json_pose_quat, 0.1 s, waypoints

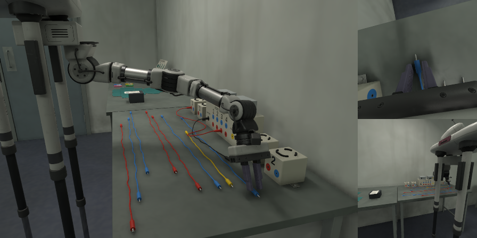R 718 -528 845, 0 -43 -90, -100 0 0, 20. Base. Camera 349 -1072 1239, 25 93 -29, 97 -26 -1
{"arm": {"position": [0.718, -0.528, 0.845], "rotation": [0.155, 0.690, -0.690, 0.157], "gripper": 0.020}, "base": [0.000, 0.000, 0.000]}

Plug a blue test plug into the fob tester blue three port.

{"arm": {"position": [0.719, -0.526, 0.835]}, "base": [-0.001, 0.000, 0.000]}
